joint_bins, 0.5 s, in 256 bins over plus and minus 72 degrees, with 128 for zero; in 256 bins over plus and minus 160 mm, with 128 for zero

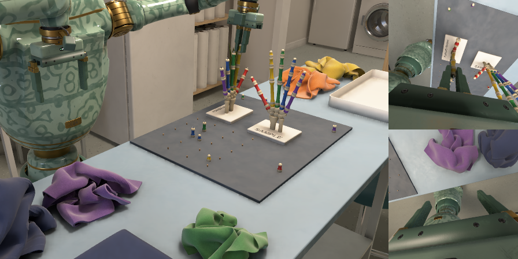R joints 125 44 -89 126 -104 115 -135, 381 -156 1040, 0 0 -100, 0 -100 0, 110. L joints 133 80 -103 91 -124 134 -125, 444 486 1041, 0 -17 -99, 100 2 -1, 13. Torso joints 242. Base. Camera 1238 -661 1391, -59 68 -43, 75 66 2

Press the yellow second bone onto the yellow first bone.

128 128 128 128 128 128 128 255 128 128 128 128 128 128 128 75 128 128 128 128
